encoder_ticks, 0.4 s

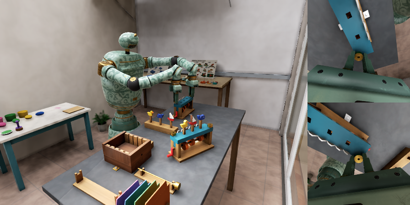R joints 85 9 -61 68 114 -134 -125, 596 -63 128, -1 1 -100, 72 -70 -1, 23. L joints 107 19 -101 63 129 -100 130, 629 136 128, 0 0 -100, -82 57 0, 23. Torso joints 234. Base. Camera 1153 -1115 503, -55 78 -31, 82 57 -4
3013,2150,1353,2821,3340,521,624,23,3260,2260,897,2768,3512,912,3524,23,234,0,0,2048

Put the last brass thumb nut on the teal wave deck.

3060,2172,1262,2817,3362,616,1152,0,3202,2265,1005,2765,3457,838,2989,0,234,0,0,2048
